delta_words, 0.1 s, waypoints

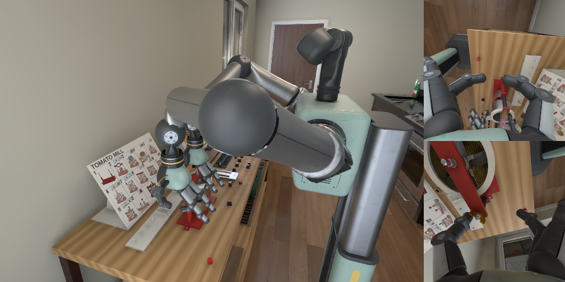R -59 463 768, 0 100 0, 83 0 -55, 80, tips 0 -49 145, 23 103 129, 0 48 146, -23 103 129. L -100 422 549, 1 100 1, -94 0 33, 27, tips 0 23 129, 23 -100 131, 0 -21 131, -23 -102 129. Base. Camera 676, 0 36 93, 100 -1 0

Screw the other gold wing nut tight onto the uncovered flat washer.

R up 2 away 2 tipright 1 open 2t500497500i500500500m500500500r500500500 L away 1 tipnear 1 tipleft 1 open 1t500500500i500497497m500499500r500500500 B500500500
